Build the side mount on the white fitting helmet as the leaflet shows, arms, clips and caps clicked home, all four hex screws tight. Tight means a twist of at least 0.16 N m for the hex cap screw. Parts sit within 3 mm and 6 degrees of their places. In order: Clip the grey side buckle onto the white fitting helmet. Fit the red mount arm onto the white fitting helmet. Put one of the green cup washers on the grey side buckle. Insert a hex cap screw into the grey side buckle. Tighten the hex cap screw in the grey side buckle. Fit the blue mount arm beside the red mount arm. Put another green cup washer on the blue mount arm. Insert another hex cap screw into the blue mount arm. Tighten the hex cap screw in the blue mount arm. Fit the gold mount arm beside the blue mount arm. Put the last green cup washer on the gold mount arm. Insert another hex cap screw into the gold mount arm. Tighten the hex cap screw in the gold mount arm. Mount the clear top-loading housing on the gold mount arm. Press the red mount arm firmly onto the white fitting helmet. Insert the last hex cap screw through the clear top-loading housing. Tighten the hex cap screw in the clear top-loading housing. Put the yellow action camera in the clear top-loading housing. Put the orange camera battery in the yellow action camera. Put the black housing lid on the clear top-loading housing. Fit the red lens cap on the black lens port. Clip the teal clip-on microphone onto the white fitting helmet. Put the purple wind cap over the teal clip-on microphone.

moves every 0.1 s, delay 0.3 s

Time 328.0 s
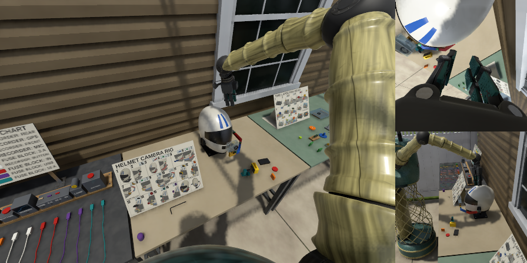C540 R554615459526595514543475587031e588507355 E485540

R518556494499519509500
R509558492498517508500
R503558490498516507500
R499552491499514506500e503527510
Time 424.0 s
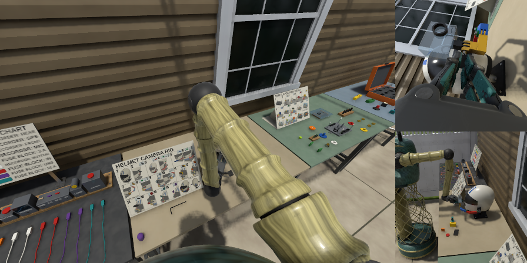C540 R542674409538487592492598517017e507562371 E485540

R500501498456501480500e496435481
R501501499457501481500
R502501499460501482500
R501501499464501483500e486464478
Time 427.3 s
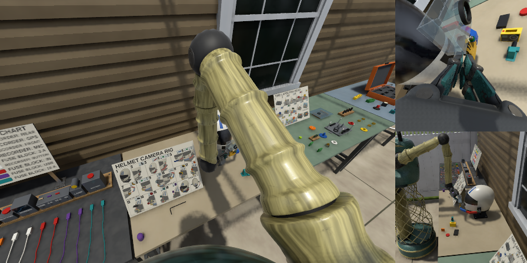C540 R542675409547552572531566432006e509525361 E485540

hold
hold
R501499499
hold
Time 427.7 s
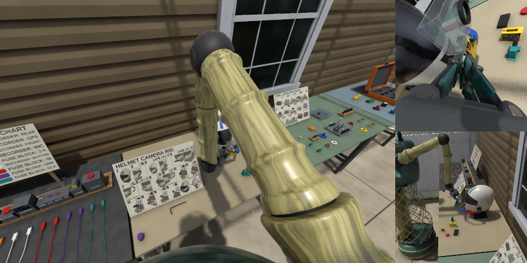C540 R542675409547551572531567432006e510526362 E485540

hold
R500499500506500503500
R500499500511500505500
hold
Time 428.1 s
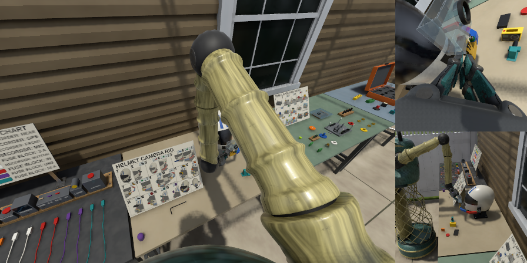C540 R543675409547551572531567432006e510525362 E485540

R501499499503500501500
hold
hold
R500499499501501500510
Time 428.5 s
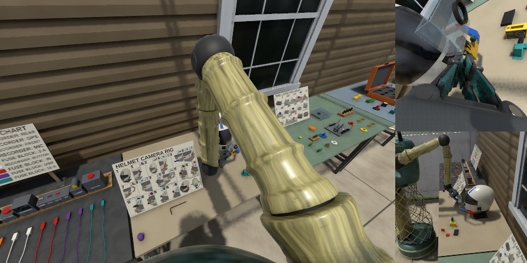C540 R543675409545547576528574438006e511528363 E485540

hold
hold
hold
R499499500501500500500
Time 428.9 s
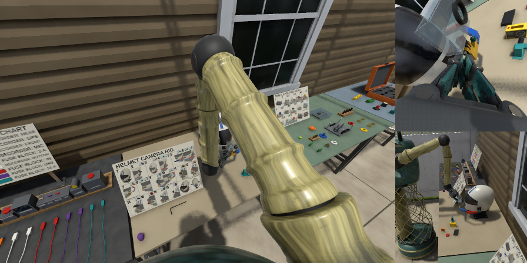C540 R543675409545546576528574439010e511528363 E485540

R497499499
R494500496
R491501489498498500500e499498499
R490505481494495500532
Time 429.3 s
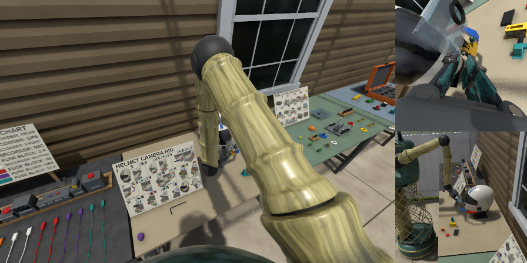C540 R542675409545546577528575439016e511528363 E485540

R494509472489490500500
R501511466485484499500
R515511467480479498500e527486503
R528511471476474497500e545481505
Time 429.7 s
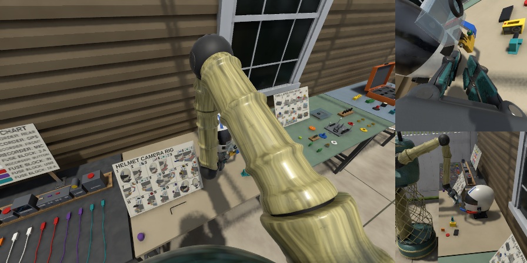C540 R539677403541550576531571436030e510528363 E485540

R541508482475472495500e556477504
R550504494476471493500e564474502
R555501505476470492500e570473498
R557500512477470492500
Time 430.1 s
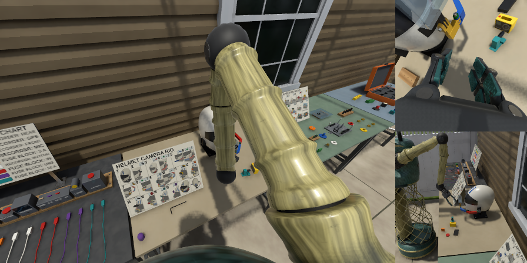C540 R547681389518572567556548433048e520522364 E485540

R555499517479471492500
R551500521480473493500
R542502520483477494500
R534503517486481495500
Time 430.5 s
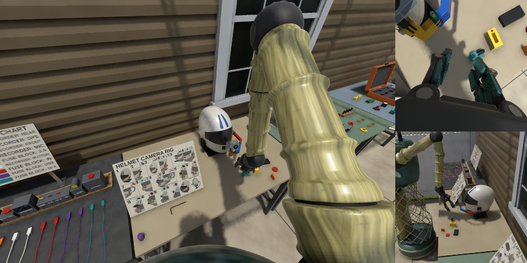C540 R567683391503588547583524450048e548512363 E485540

R528503516487483496500
R525504516487483496500
R523506516487483496500
R518507513489485497500e555528489
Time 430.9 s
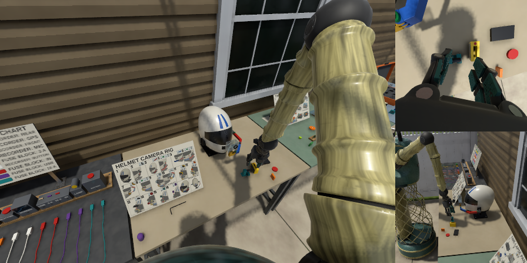C540 R586684400498598521598505483048e580510359 E485540

R511505509492490499500e540524492
R505502504495495499500e520514496
R501500501e506505499
Re501501500
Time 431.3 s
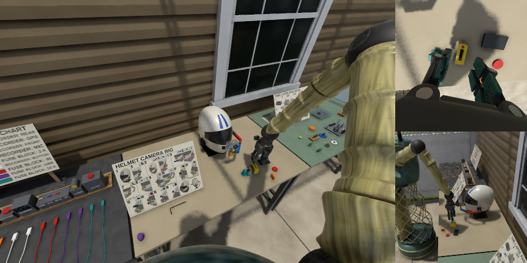C540 R595687406500600503600500507048e608520353 E485540

hold
hold
hold
hold
